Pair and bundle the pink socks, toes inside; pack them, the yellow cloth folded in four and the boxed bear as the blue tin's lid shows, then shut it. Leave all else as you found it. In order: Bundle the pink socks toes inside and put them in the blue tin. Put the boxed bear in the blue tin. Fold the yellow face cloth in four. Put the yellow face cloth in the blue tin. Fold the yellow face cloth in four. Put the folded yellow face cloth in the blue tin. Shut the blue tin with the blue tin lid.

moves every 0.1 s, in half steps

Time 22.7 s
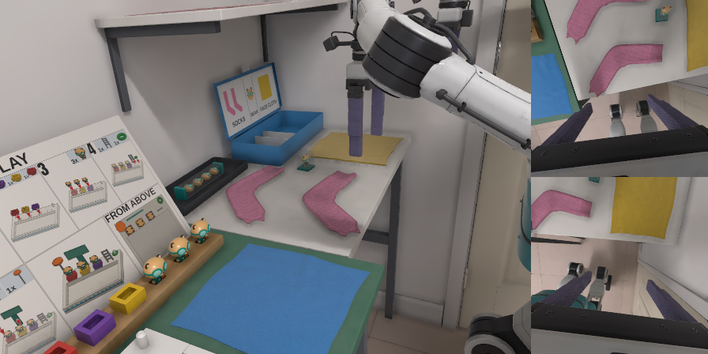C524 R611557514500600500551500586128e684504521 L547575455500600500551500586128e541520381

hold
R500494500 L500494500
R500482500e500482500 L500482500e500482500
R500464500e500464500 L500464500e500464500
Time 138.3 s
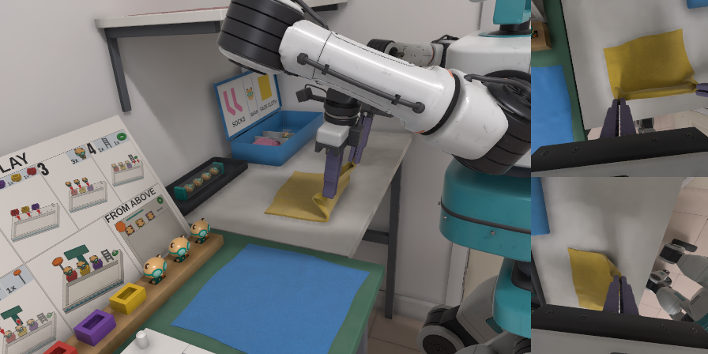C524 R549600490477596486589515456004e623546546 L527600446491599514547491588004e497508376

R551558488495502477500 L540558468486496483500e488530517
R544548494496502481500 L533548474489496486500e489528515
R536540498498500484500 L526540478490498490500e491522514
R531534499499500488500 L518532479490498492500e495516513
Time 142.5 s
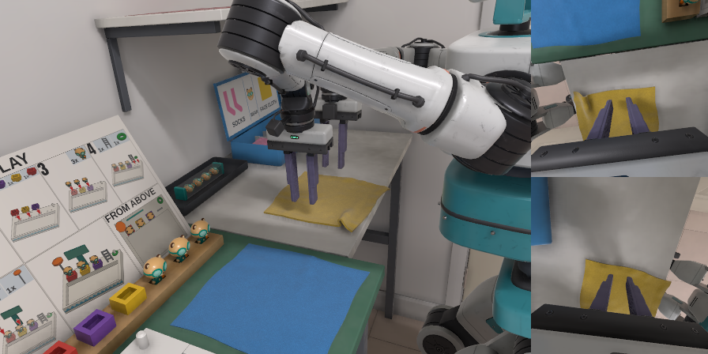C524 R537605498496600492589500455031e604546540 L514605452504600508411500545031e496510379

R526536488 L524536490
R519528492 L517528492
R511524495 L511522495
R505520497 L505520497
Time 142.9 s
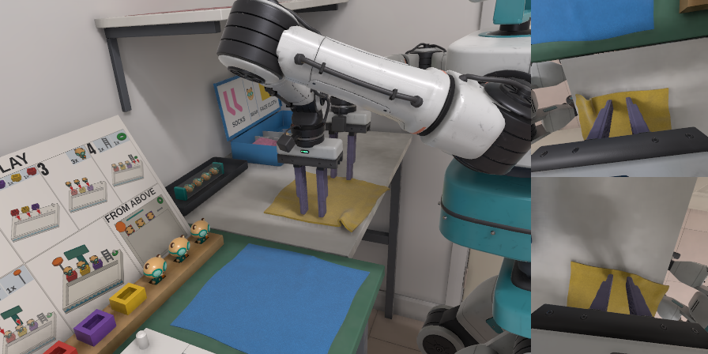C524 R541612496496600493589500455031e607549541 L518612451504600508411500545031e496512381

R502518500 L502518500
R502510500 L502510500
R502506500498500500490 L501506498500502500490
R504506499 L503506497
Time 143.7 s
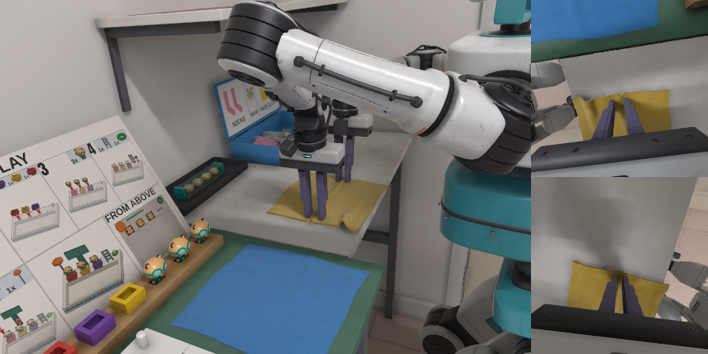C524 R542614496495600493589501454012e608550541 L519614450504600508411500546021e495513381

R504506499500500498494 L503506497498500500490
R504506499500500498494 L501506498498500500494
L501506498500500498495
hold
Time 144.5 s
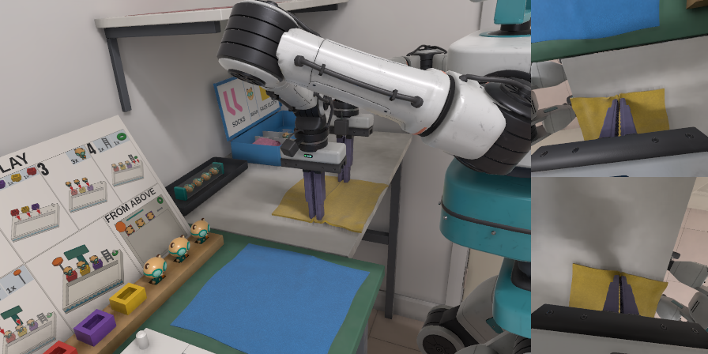C524 R542613495496600493589500454004e608550541 L519613450504600508411500546005e495512381

L500506500500500500500
hold
hold
R502500500500500500500 L498500499
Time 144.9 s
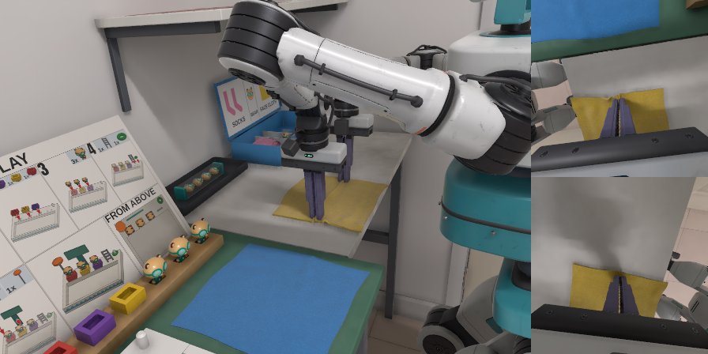C524 R542614495496600493589500454004e608550541 L519613450503600508411500546004e495512382

R506464499501500504500 L501464498503500503500e511472487
R509422496504500509500 L509422494504500507500
R517402492507500511500 L517402492505500511500
R520406489504500507500 L520406489504500509500
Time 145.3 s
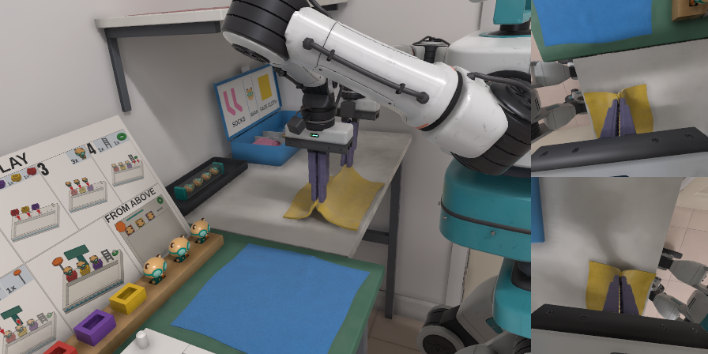C524 R544600494490599495589507455004e610544542 L521600449498599511411493546004e499504376

R524414488503500505500 L526414488504500507500
R527420485503500505500 L527420485503500505500e529458473
R517436492503500505500 L517436492501500506500
R499458502503500505500 L498458500501500506500
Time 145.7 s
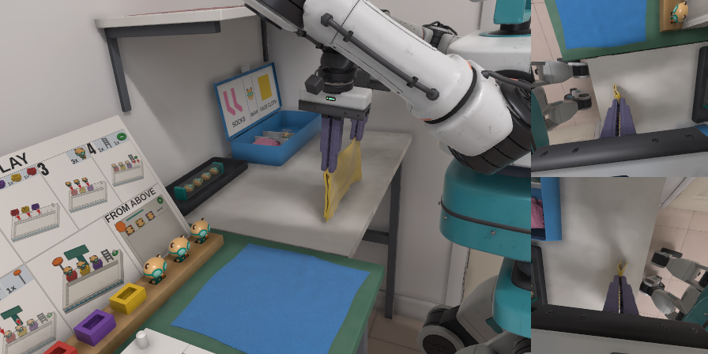C524 R549582492485599498588513455004e612536543 L526582446493599514412487545004e505495370

R473492515 L473492515
R454520523e487502495 L454520525
R445534527e482508494 L443534528
R441532530e478516493 L441534528
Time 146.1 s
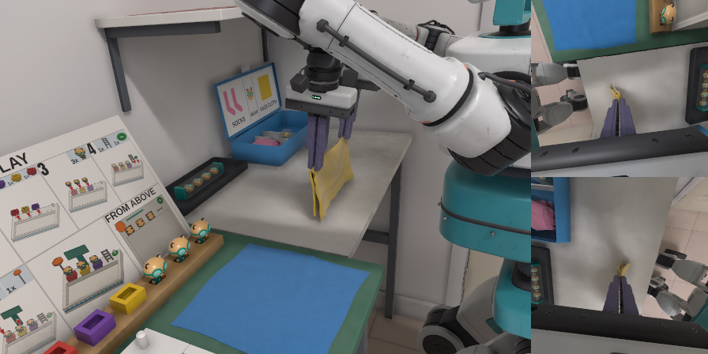C524 R541584496485599498588513455004e609536542 L517584451492599513412487545004e503498372

R441534530 L443534530
R443538530500500500500 L441538530500500500500
R441546530497500497500 L439544530499500496500
R439552530497500495500 L439550530496500493500
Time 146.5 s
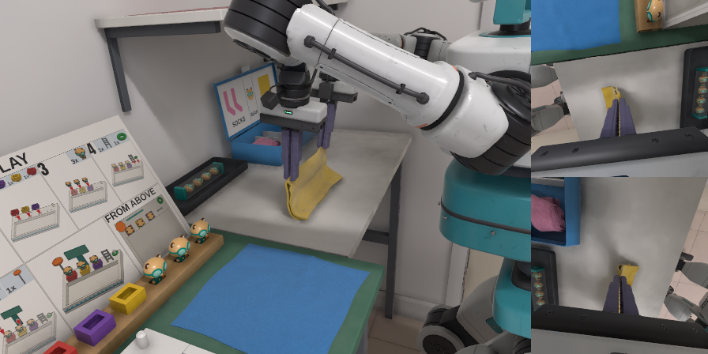C524 R528593503486599497589511455004e602540539 L504593457494599513411489545004e498505377

R445558529496500493500 L447556527496500491500e484540537
R454560523496502491500 L456558522496500493500
R467554516496502493500 L467554518496500493500
R478548511499500494500 L478548511499500494500
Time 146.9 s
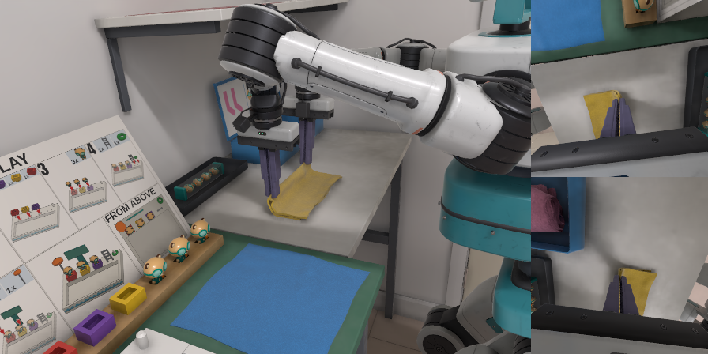C524 R518605508493600493589503454004e594545534 L494605462501600509411497545004e495514385

R485542507499500496500 L487540507499500496500
R491534504497500497510 L491534504499500496510
R493520506500500498508 L491520504499500496508
R493508506500500500520 L491506506500500500520
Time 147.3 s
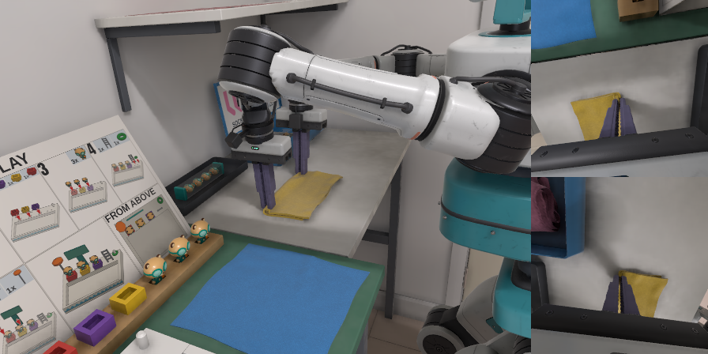C524 R515612509496600492589500454014e591548532 L492612464504600508411500545014e494520388

R491504504500500500500 L493502506
R489500505500500500522 L491502504500500500524
R489500505 L489502505
R491496504500498500500 L490494502
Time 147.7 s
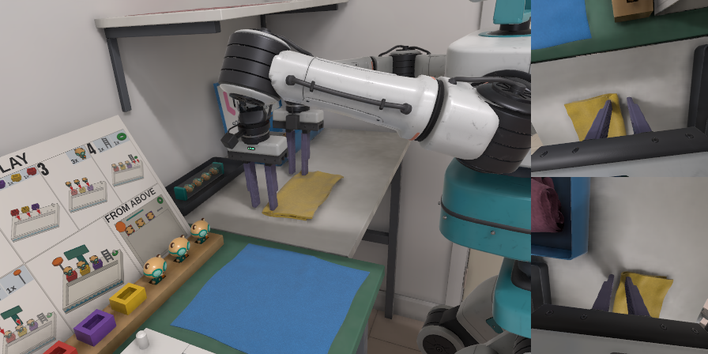C524 R513612510496600492589500454036e589548531 L490612465504600508411500545036e494521389

R496466499500484500500 L492456492
R498436492502470501500 L492422475500500500509
R501444485502464501500 L502426444e506456439
R502472481502462501500 L512450417500500500509
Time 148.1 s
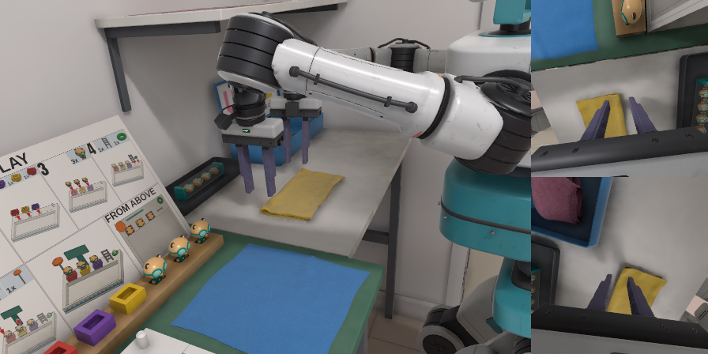C524 R513603509497600493596501472036e588543530 L489600459504600508411500546045e495514381

R499488480502462500500 L517470404
R499494478502462500500 L519480397498500500509
R500498475502464501500 L521486395
R500500475502464501500 L521486395498498499509
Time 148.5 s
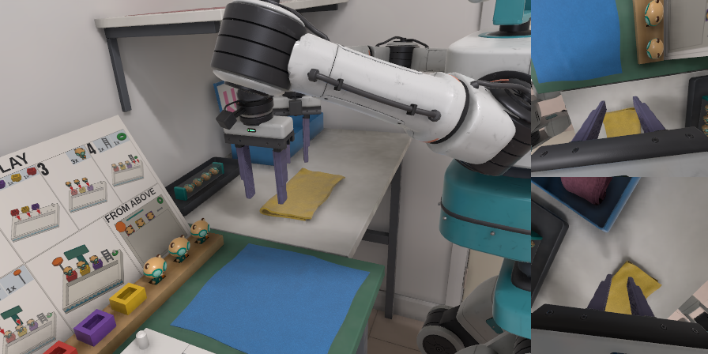C524 R513601504498600494600502500036e586542528 L493594437503600509411499546063e496512358

R500500475502464501500 L521486395
R500500473502464500500 L521486395498500499509e527538393
R500500473502462500500 L519486395e531554394
R500500473502462501503 L519486395498500499509e541556400
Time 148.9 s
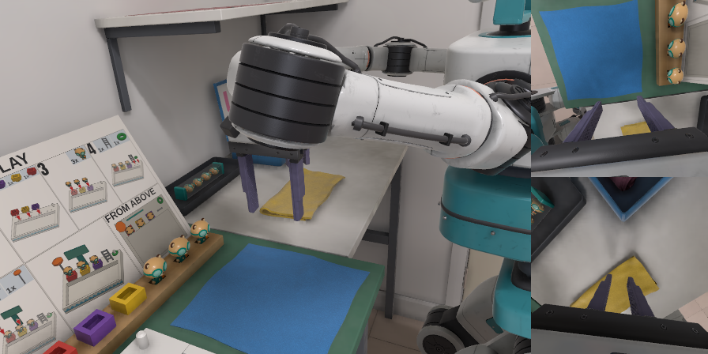C524 R513601498500600495596502529036e583542526 L497591414503600509411499545081e502520334

R500500473502464501500 L519486395e549560409
R500500473502464500500 L521488403e551566418
R500500475502464500500 L512494438
R500500475502464501500
